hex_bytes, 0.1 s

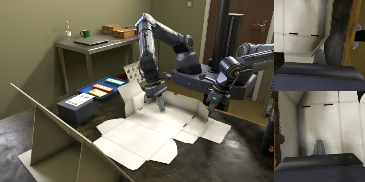R 116 497 875, 30 93 -23, -61 0 -79, 0. L 311 476 800, -19 97 16, 62 -1 79, 0. Base. Camera 515, 0 42 91, 100 1 0

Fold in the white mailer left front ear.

800800800800800800FFF879779816800800800FFF800800800
